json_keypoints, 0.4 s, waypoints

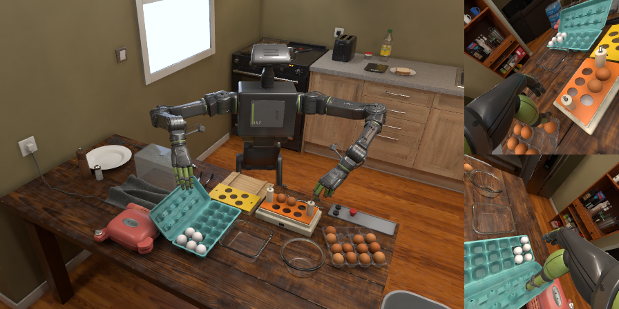R 523 -350 1056, 0 1 -100, 96 30 0, 96, tips 15 -12 123, 21 106 124, 4 106 125, -13 107 122, -28 104 102. L 512 210 965, -4 -13 -99, -56 82 -8, 45, tips 15 -17 125, 24 -77 126, 6 -76 126, -10 -40 66, -21 -39 60. Base. Camera 1745 -165 1910, -86 0 -52, -1 100 1
{"right": {"points": [522.8, -351.4, 1176.1, 467.7, -367.5, 1055.8, 578.4, -333.1, 1056.4], "thumb": [14.9, -12.0, 123.1], "index": [21.1, 105.6, 124.2], "middle": [4.0, 106.3, 125.3], "ring": [-12.5, 106.7, 121.6], "little": [-28.1, 104.4, 102.2]}, "left": {"points": [516.9, 224.5, 1083.9, 494.0, 236.2, 962.3, 530.4, 182.8, 967.6], "thumb": [15.0, -16.7, 124.8], "index": [23.7, -76.5, 125.7], "middle": [6.3, -76.4, 125.8], "ring": [-9.6, -40.2, 65.7], "little": [-21.2, -39.0, 59.5]}, "base": [0.0, 0.0, 0.000]}

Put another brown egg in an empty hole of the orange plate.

{"right": {"points": [523.1, -351.7, 1175.7, 467.9, -367.7, 1055.4, 578.7, -333.3, 1055.9]}, "left": {"points": [565.5, 267.9, 1044.5, 542.4, 283.2, 923.3, 564.8, 222.3, 928.8], "thumb": [15.1, -16.5, 124.8], "index": [23.7, -76.4, 125.6], "middle": [6.2, -76.1, 125.7], "ring": [-9.6, -40.0, 65.0], "little": [-21.0, -38.9, 59.6]}, "base": [0.1, 0.0, 0.000]}
